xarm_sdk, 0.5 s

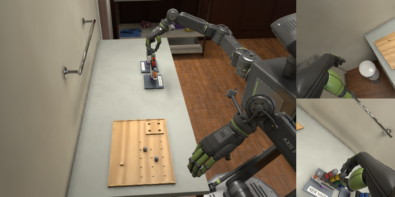R 350 -681 243, 1 -2 -100, 98 -19 1, 8, tips 14 33 124, 24 57 125, 6 55 124, -10 43 56, -22 42 51. L 455 223 336, 0 0 -100, -100 0 0, 96, tips 15 12 123, 21 -106 124, 4 -106 125, -13 -107 122, -28 -104 102. Base. Camera 758 646 949, -21 -76 -61, -96 28 -1
right.set_servo_cartesian([350.1, -680.9, 242.9, 179.3, 0.9, 79.2])
right.set_gripper_position(70)
right.move_thumb(14.2, 33.1, 124.0)
right.move_index(23.7, 57.0, 124.9)
right.move_middle(5.8, 55.0, 124.4)
right.move_ring(-10.2, 42.9, 56.0)
right.move_little(-21.8, 41.6, 50.9)
left.set_servo_cartesian([455.2, 223.1, 336.0, 179.9, 0.1, -90.0])
left.set_gripper_position(850)
left.move_thumb(15.0, 12.0, 123.1)
left.move_index(21.1, -105.7, 124.2)
left.move_middle(4.0, -106.2, 125.3)
left.move_ring(-12.6, -106.9, 121.5)
left.move_little(-28.2, -104.4, 102.2)
base.move(0.0, 0.0, 0.0)

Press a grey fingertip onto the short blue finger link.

right.set_servo_cartesian([347.7, -681.0, 227.2, 179.5, 0.9, 79.2])
right.set_gripper_position(0)
right.move_thumb(17.1, 56.1, 115.0)
right.move_index(21.5, 44.7, 119.9)
right.move_middle(5.4, 46.6, 120.4)
right.move_ring(-10.6, 42.5, 55.6)
right.move_little(-21.4, 41.6, 50.8)
left.set_servo_cartesian([454.6, 224.2, 336.2, 179.9, 0.1, -90.0])
